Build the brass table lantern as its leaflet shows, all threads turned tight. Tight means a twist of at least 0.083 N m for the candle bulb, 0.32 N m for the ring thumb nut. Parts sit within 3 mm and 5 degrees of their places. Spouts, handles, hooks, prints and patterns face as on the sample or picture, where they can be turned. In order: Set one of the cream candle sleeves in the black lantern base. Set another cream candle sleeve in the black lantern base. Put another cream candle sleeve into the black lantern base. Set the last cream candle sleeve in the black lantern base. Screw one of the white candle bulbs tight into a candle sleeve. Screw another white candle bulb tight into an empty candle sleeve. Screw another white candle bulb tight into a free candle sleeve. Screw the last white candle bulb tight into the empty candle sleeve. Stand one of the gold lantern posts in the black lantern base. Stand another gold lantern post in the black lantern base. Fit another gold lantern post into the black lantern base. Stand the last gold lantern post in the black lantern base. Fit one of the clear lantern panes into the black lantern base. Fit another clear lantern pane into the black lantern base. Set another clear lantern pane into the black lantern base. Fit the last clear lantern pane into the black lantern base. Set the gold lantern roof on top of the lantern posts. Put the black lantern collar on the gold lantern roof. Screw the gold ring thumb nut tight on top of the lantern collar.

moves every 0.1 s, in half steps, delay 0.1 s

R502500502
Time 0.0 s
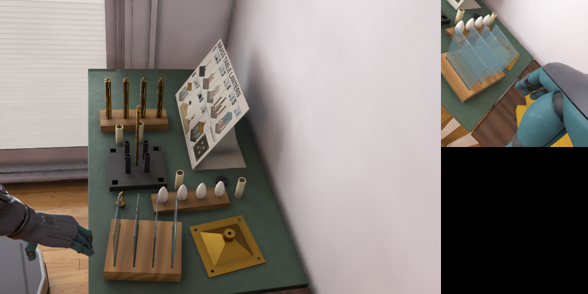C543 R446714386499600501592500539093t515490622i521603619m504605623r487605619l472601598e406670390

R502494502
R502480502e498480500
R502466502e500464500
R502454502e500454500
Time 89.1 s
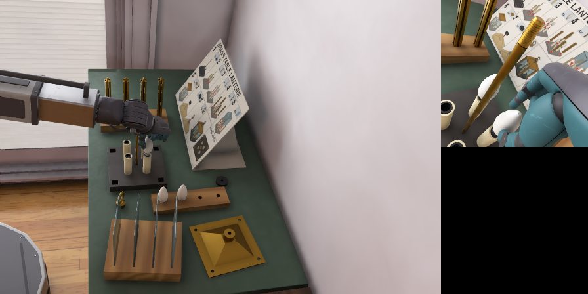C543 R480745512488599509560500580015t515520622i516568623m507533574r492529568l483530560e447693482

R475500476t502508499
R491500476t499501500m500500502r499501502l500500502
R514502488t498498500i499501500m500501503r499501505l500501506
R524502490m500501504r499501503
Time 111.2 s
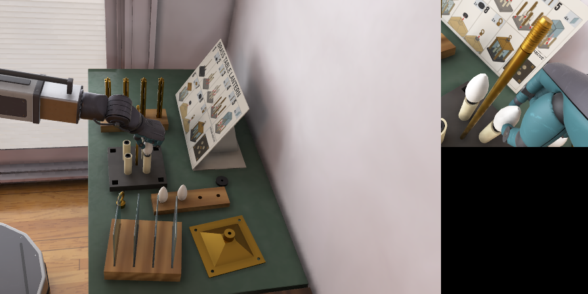C543 R480746509492599513588501547005t513529621i516565623m507532570r492528564l483531557e437694484

hold
R500502502t507515495i502486497
R500504502t503506498i501494499r500500499
Rt499500500i500501500r500500501
R500500502t500499500r499500500
R500484502t500499500r500500499
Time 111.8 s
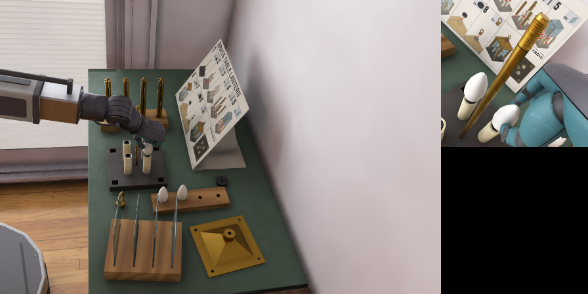C543 R480746508492599513589501546007t513528621i515567623m507532569r492528565l483531557e437694484

R500466500t501499500i500500499r500500499
R502456498500502500500t500498500i500502500
R505456495500508500500t501493500i500507500m500500503r500500503l500500502
R505464491500518500500t501491501i500509501m500502511r500499505l500500509
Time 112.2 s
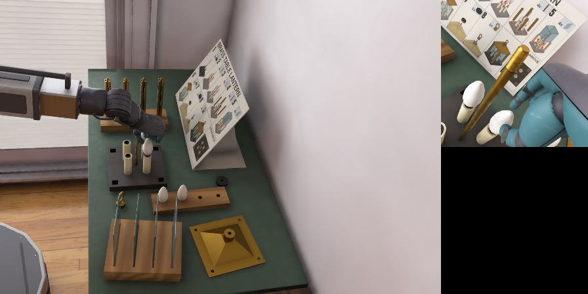C543 R480739508492599513589501545009t514526621i515568622m507532570r492528565l483531557e436687484

R509474483498526500500t501493500m500501508r499502508l500500506
R514482472498532500500m499503508r499501506l500500506
R522486459498536498500t500499500i500501500m499502507l500501506
R531496440499540496500m499502507r500501503
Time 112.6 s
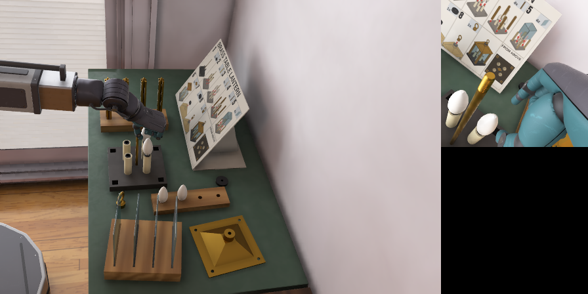C543 R483733503495599514597501525022t515518622i515576623m507534580r491529574l483531565e434683484

R540506425501544496500r500501502l500502505
R539520429501546496500m500501503r500501502l500501502
R533532440500548498500r500501501l500501502
R526540451500550500500m500501501r500501501l500501502
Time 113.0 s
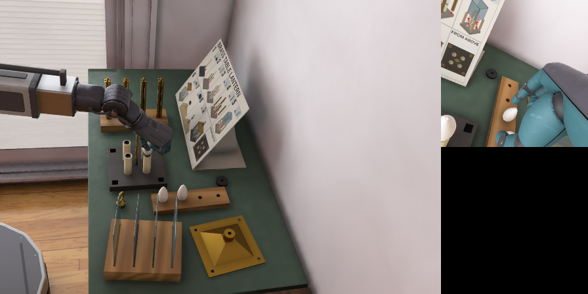C543 R491736488503599515600499491023t515518622i515577623m506536586r491531577l482532569e437686479

R521550459500550502500
R517562466502544502500l500500501
R514570474502536502500
R511560483500524502500
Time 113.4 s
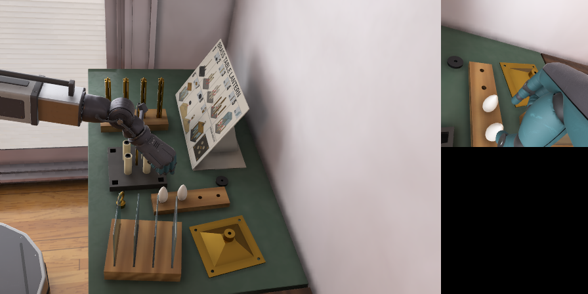C543 R495747479507599515590500457024t515518622i515577623m506536587r491532579l482532570e441697480

R505544495
R500524498
R500508500500502500500
hold
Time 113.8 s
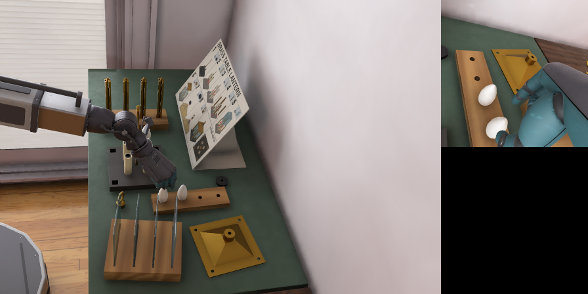C543 R496755477507599514587501450024t515518622i515577623m506536587r491532579l482532570e442702480

R502500500
R502502500t500501500i499496500
R502516498498498502500t500505500i499493500
R502530498i500492500
